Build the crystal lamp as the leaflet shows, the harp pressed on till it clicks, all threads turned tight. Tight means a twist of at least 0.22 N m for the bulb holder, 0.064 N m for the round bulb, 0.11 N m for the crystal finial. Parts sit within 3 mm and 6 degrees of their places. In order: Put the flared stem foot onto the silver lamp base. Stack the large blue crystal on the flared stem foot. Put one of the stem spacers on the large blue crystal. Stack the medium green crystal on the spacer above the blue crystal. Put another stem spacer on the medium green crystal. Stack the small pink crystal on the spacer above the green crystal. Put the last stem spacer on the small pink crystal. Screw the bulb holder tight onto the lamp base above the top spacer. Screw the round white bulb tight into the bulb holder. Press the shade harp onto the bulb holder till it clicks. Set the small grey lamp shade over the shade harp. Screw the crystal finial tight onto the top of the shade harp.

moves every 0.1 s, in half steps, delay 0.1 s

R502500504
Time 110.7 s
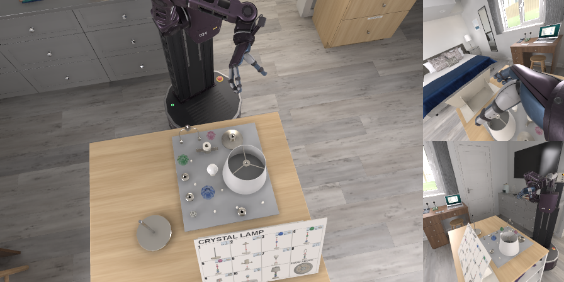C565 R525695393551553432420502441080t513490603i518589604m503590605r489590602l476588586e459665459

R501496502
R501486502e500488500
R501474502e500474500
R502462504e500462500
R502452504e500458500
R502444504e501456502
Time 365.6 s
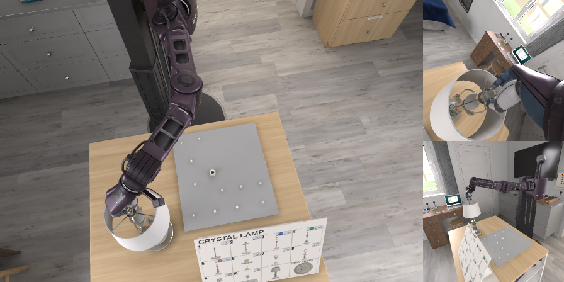C565 R437708299500600501412500453012t511522604i513555605m505537552r491536547l482535542e476678375

hold
R502500504500500500500t500498500i500503500
hold
hold
R502498504499454498500t501500500m500499504r500499503l500499501e531480511
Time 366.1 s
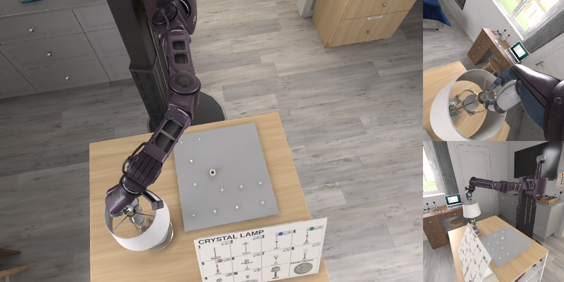C565 R437708299500600501410500456017t511519604i513560605m505537552r491536547l482535542e476678375

R502498504499408498500i500501500m500498506l500498504
R502498506500386500500t501499500m500499507r501497504l500499503
R500496504499386503500m500500505r500499505l501499505e470434510
R497498503498386501500m500501504
R497500503498386501500t501504500i500496500m500501503r500501504l501499504
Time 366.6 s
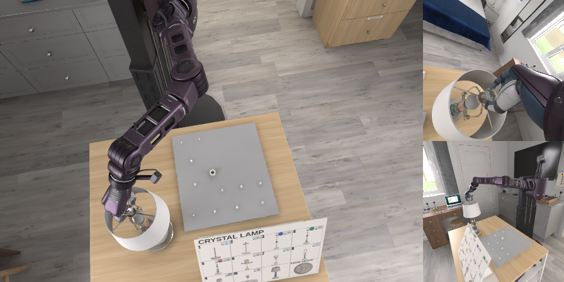C565 R438708299500600501462501407018t512518604i513561605m505536559r492533552l482534546e479667378

R498500501498392501500
R500498500498402501500r500500501
R502500504500426500500t500498500i500496500
R504504505500462500500i500496500
R504500505500512500500t499500500i500499500e508488503
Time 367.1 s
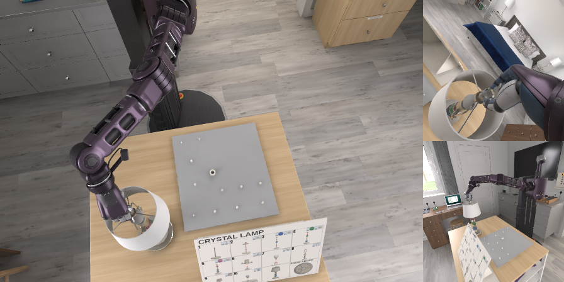C565 R437707299500600500548500412015t513520604i513557605m505537562r492534556l482533550e456666376

R504498505500560500500t500508499i501494498m500500499r500500499l500500499
R506496509501590502500t501515497i502488496m500500497r500500497l500500498
R505498507501606502500t502518496i502484495
R504498505501612502500m500500497l501500498
R503498503500614500500t504516496i502483495m500500497r500500498l501500498e566544499
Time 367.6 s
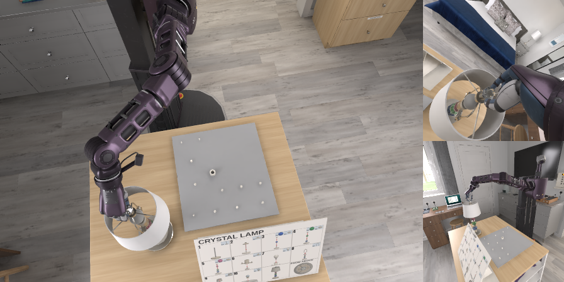C565 R437708299500600501498501400011t511522604i513556605m505537560r492534553l482533548e472663378

R504498500500614500500r500500498
R504498500500614500500i503483494m500500497r500500498l500500498
R503498501499604503500t503510498i502489497m500500499l500500499
R503500501499564503500t501503499i500497499m500500501r500500501l500500501
R503500501501524502500t501499500i500502500
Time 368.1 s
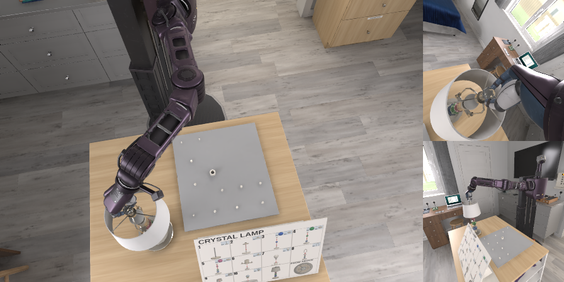C565 R437708299501600500416501446011t510522604i513555605m506537556r492534551l482533546e478676376

Rt502497500i500504500
Rt502497500i500504500
hold
Ri500501500
R500498506t501500500i500501500m500500502r500500501l500500501
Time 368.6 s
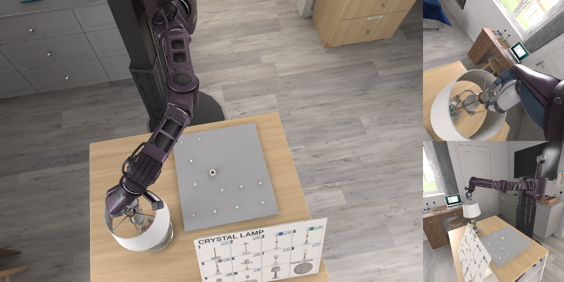C565 R437708299500600501410500456018t510518604i512560605m506537558r492534552l482533547e475677375

Rt502500500m500500503r500500502
R502498504500470500500m500500503l500500501
R502498504499426498500m500500503r500500502l500500502e539466517
R502498506497398499500
R500498506498388501500
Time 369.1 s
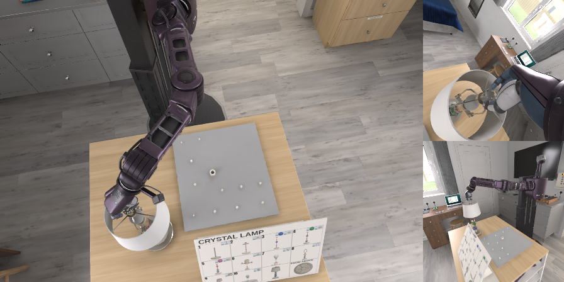C565 R437708299501600501424501435018t512518604i512561605m506537561r492534554l482533549e480674376

R497500503499386503500e443436508
R496502502499386503500
R498500501498388501500t500504500i500496500
R499498503500392500500
R502500504500412500500i500496500
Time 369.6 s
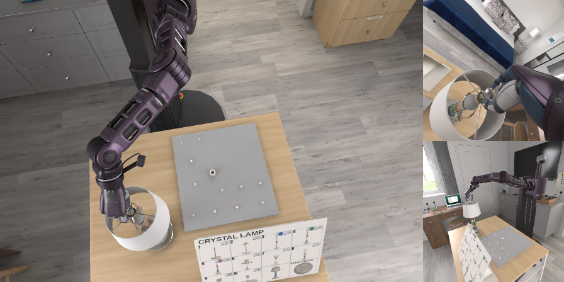C565 R437708299500600500514500401017t512518604i513560605m506537562r492534555l482533550e466661378

R504504505500452500500t500499500i500496500
R504502505500504500500t500502500i500498500
R505496507500552500500t501508498i501492498m500500499r500500499l500500499
R507496506501584502500t501510498i501492498m500500497r500500497l501500498
R507498506501602502500t502508498i501493498
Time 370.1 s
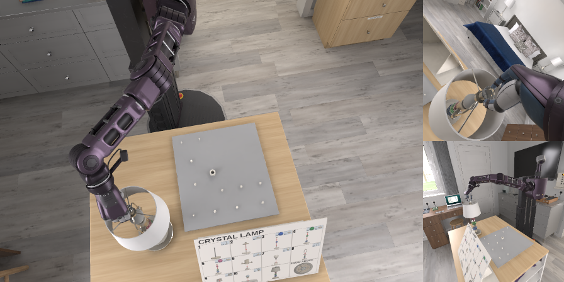C565 R437708299501600500537500407013t512520604i513556605m506537562r492534555l482533550e460663377

R504498505501610502500t503509498i501492497m500500497l501500498
R505498502500614500500t504510498i502490497m500500497r500500498l500500498e574544500
R505498502498614501500t504512497i502488496r500500498
R504496500499616503500t504514497i502487496m500500497r500500498l500500498
R504498498501608502500t503511497i501489497
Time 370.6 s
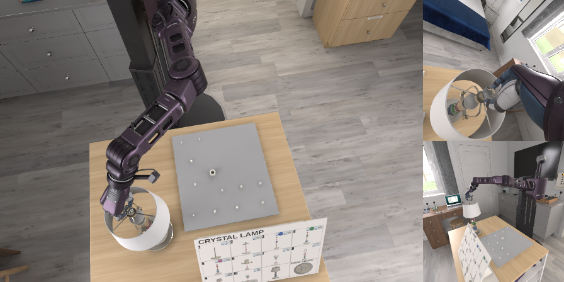C565 R437708299501600501444501417012t511522604i513555605m506537557r492533551l482533546e481669378

R503498501499572503500t501503499i501496499m500500501r500500501l501500500
R500498504499530503500t500499500i500501500l500500501
Rt501497500i500503500
R503498501500502500500
R503500501
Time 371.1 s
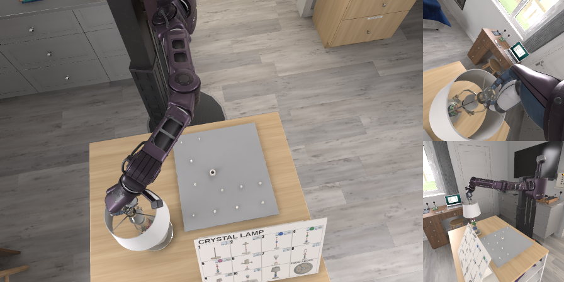C565 R437708299500600500410500456015t509519604i513557605m506537557r492533551l482533546e476677375

hold
R502498504500492500500
R502496504500456500500e528478510
R502498504499416498500
R503500507500394500500
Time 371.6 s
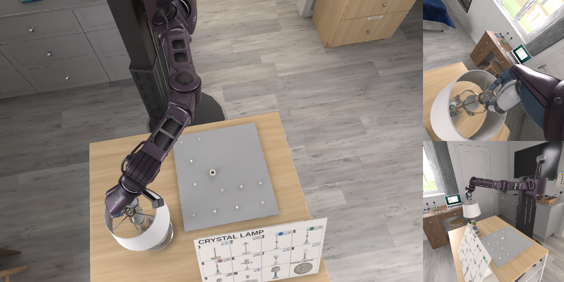C565 R437708298500600501416501445017t511518604i513558605m506537558r492533552l482533546e478675376

R500498506498386501500i500501500m500500501l500500501
R497498503498384501500t501500500m500500502r500500501
R496500502498386501500t502504501i500502501m499500505r500500504l500500504
R499500503499388503500i500502501
R501498502498394501500
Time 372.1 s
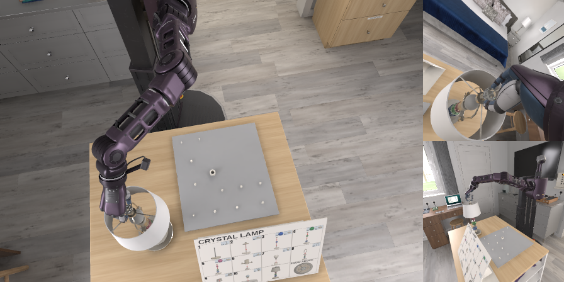C565 R437708299501600500500500400017t512519604i513559605m506537560r492533553l482533548e470661378

R502500504500424500500t500502500i500497500
R504506505t500507498i501492498m500500499r500501499l500500499
R504500505501520502500t500513496i501486496m500500497r500500497l501500498
R506498504501564502500t501518494i502484495
R506498504501590502500t501517495m500500497l501500498
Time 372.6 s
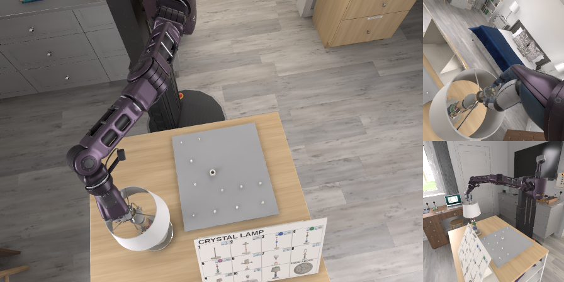C565 R437708299500600500545500411012t513521604i513556604m505537561r492534554l482533550e457665377

R506498504500604500500t503518495i502486496m500500497r500500498l501500498
R503498503500612500500r500500498
R503498503501614502500t505517495m500500497r500500498l500500498e565544500
R503498501501614502500r500500498l500500498
R504498498499616503500
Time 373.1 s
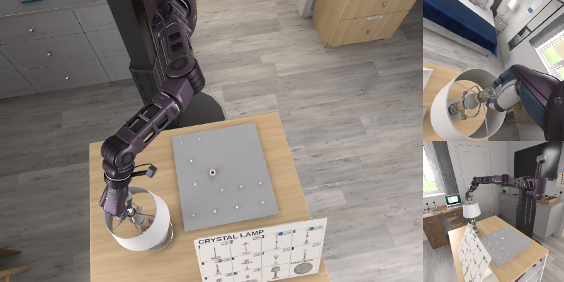C565 R437708299501600501457502410011t511523604i513556604m505537557r492533551l483533547e480667378

R502498499499600503500t503510498i501491498
R501498502499560503500t500502500i500499500m500500501r500500501l500500501
Rt500498500i500502500
Rt501498500i500503500
hold
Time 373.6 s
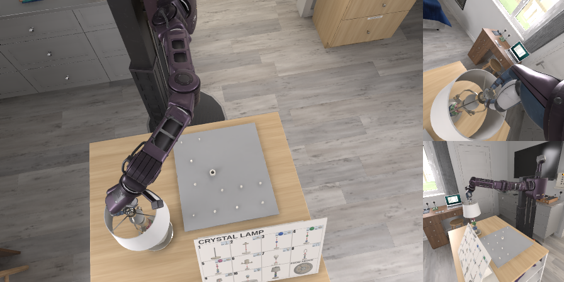C565 R437708299500600500410500456013t509521604i513557605m505537556r492533551l482533546e476677375

hold
Ri500499500
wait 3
R500500504
hold
R500498504
hold
R500498504500498500500
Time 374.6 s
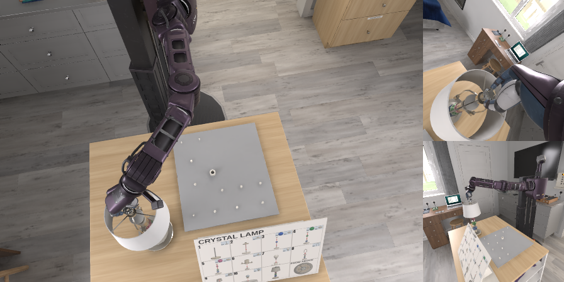C565 R437708299500600500410500456015t511519604i513558605m505537556r492533551l482533546e476677375

R502498504500464500500
R502498504500418500500e540464518
R502500506500392500500
R500500506500386500500
R497498503498386501500e438438506
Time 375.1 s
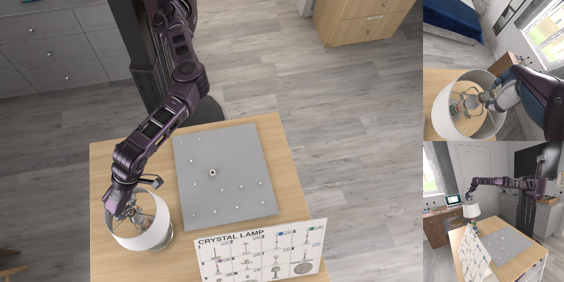C565 R438708299501600501449501414016t511519604i513558605m505537556r492533551l482533546e481670378

R497500503498384501500t502504500i500502500m500500506r499501505l500500504
R499500503498388501500t502505500
R501498502498392501500t502505500
R503500503500420500500t501503499i500497500r500500501
R504504505500462500500t501510497i501490498m500500499r500500498l500500498
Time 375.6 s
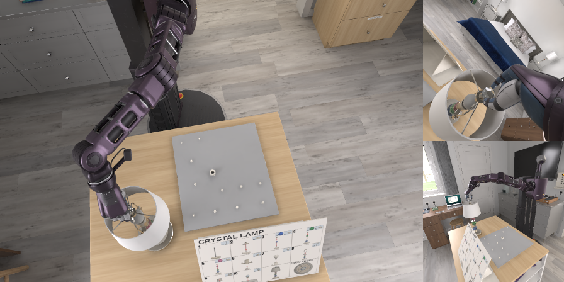C565 R437707299500600500543500410014t513522605i513561605m505537562r491534556l482533550e460663377

R503500503500514500500t501516495i502484496m500500497
R503498503500560500500t501517495i502485496r500500497l501500498
R506498504501590502500i502485496m500500497l501501498
R506498504501606502500t501517495m500500497r500500498
R503500503501612502500r500500498l500500498
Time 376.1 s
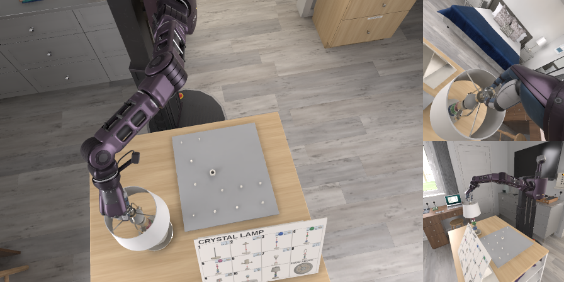C565 R437708299500600500517500402011t512523604i513556605m505537559r492534553l482533548e467662378

R501500502501614502500t504517495m500500497r500500498l500500498e564544498
R501500502501614502500r500500498
R500498500498616501500
R500498500499602503500t503511497i501491498m500500499l500500499
R499500503499562503500t500503500i500498500m500500501l500500501
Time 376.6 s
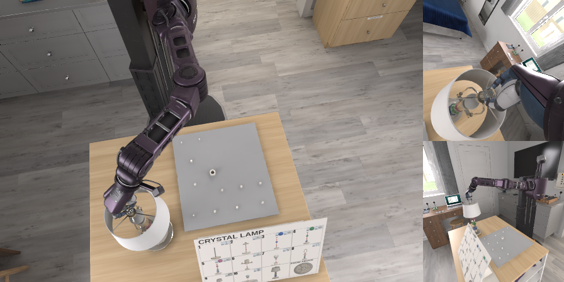C565 R437708299501600500420501440011t512523604i513556605m505537555r492534550l482534545e481674377

R499500503501524502500t500499500i500502500r500500501l500500501
Rt501498500i500504500
Ri500503500
Ri500501500
Ri500499500
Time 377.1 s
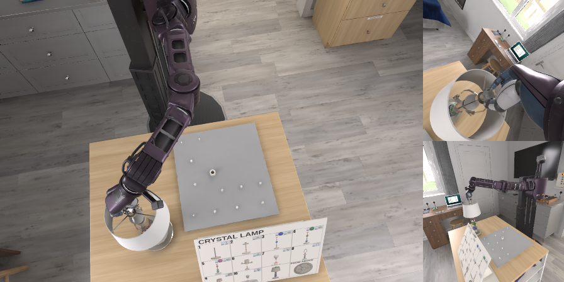C565 R437708299500600501410500456016t511520604i513560605m505537556r492534551l482534546e476677375

R502498504499486498500
R502498504499446498500
R502498504500406500500e534454521
R500498506498388501500t500501499
R499498507498386501500
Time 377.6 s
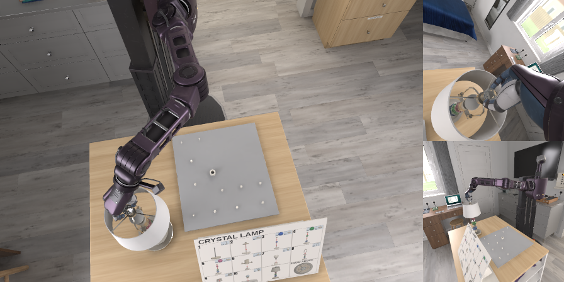C565 R438708299501600501439501420015t512519604i513559605m505537556r492534551l482534546e481672377

R497500503499386503500e427448501
R498500501501386502500t501503501i500497501m500500506r500500505l501499504
R501500502500388500500
R499500503498400501500t501498501i500496500
R503502503500438500500t500505499i500494498r500500501
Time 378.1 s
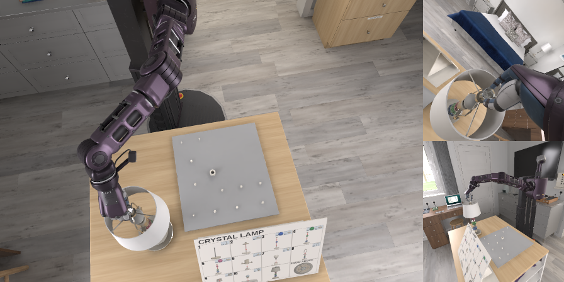C565 R437707299500600501534500406014t513521605i513558606m505536561r492534555l482533550e463662378

R505502507500482500500t500512497i501488496m500500498r500500498l500500498
R505498507500534500500t501518494i502484494m500500497
R505496507500574500500t502516495r500500497l501500498
R505498507500596500500t503517495i503483495m500500497l501500498
R504498505501606502500r500500498
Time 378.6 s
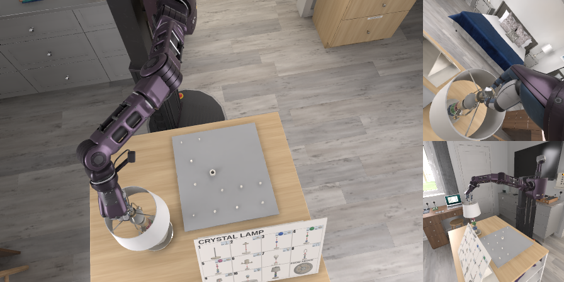C565 R437708299500600501527501404011t512522604i513556605m505537559r492534553l482533548e464663377

R503498503501612502500m500500497r500500498l500500498
R505498502501616502500i502482494r500500498l500500498e557554496
R505498502500614500500
R504498500498614501500i502483495m500500498r500500498
R503498501499588503500t502508498i502492498m500500499r500500499
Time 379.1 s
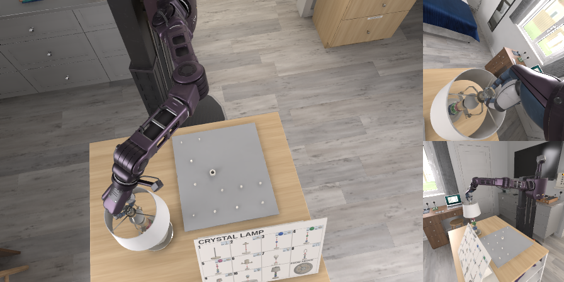C565 R437708300501600501428501431011t511523604i513555605m505537556r492533550l482533545e481671377

R501498502499544503500t501500500i501500500m500500501r500500501l500500501
R501498502500514500500t501498500i500503500
Rt502497500i500505500m500500501
hold
Ri500502500
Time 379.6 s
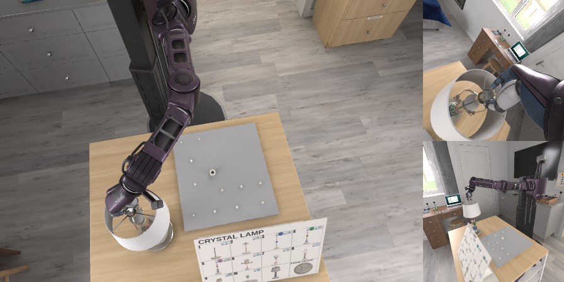C565 R437708299500600500410501456016t511519604i513559605m505537556r492533551l482533546e476677375

Rm500500501r500500501l500500501
R502498504500470500500m500500504r500500502
R502498504500426500500m500500505l500500501e539468517
R502498506500396500500t501499500i500501500r500500502l500500501
R500498506498388501500l500500501
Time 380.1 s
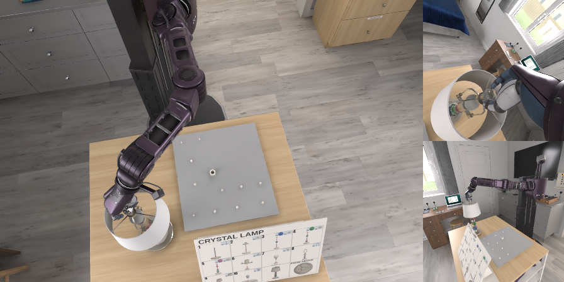C565 R437708299501600501430501429017t512518604i513560605m505536560r492533553l482533547e480674376

R498500505498386501500i499501500m500500501r500500502l500500501
R499500503498384501500t500501500i499500500m500500501l500500502e416454500
R499500503499386503500t500505500i499496500
R498498501498392501500i500495500
R502500504500414500500i500495500
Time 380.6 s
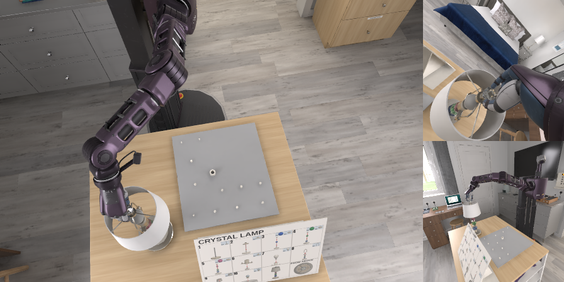C565 R437708299500600500514500401017t513519604i512561605m505536562r492533555l482533549e467661378

R504504505500454500500t500499500i500495500
R504502505500504500500t500505499i501494499
R504498505500552500500t501512497i502488496m500500498r500501498l501501498
R505498507501584502500t502518495i503484494m500500497r500500497
R505498507501602502500
